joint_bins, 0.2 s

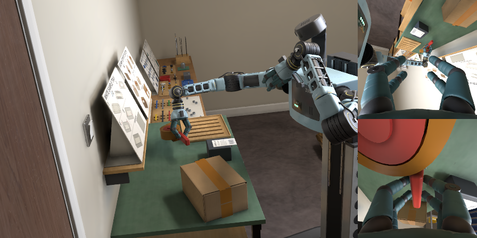R joints 69 59 -64 59 -80 86 -6, 555 -419 907, 11 38 -92, -99 -1 -12, 16, tips 19 -16 131, 19 16 130, -19 14 129, -19 -18 131. L joints 91 44 -35 130 114 -85 -68, 294 31 1246, 20 -72 -67, 96 27 0, 44, tips 19 30 131, 19 -31 131, -19 -30 131, -19 30 131. Torso joints 672. Base. Camera 1129 1404 1756, -28 -89 -37, -94 34 -11

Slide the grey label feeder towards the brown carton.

128 128 128 127 128 128 128 2 128 128 128 128 128 128 128 128 128 128 128 128 128 128 128 128 128 128 128 100 128 128 128 128 128 128 128 128 128 128 128 128 128 125 82 129
